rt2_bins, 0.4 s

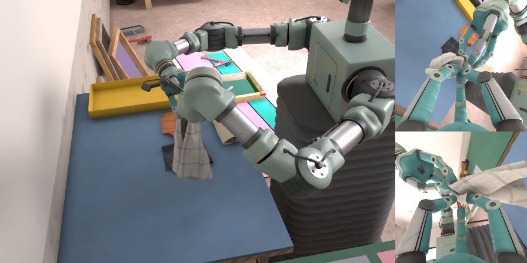R 533 109 320, -32 91 -24, -33 -35 -88, 21, tips 0 -18 147, 16 9 147, -16 10 147. L 542 161 340, 8 -69 -72, -21 -72 67, 2, tips 0 5 148, 10 -6 150, -8 -6 149. Base. Camera 609 1028 961, -8 -78 -62, -99 14 -5

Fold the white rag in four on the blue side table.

0 129 131 128 128 128 128 246 128 133 128 124 126 128 132 126 128 128 128 128 128 128 128 223 128 128 128 128 128 128 128 128 128 128 128 128
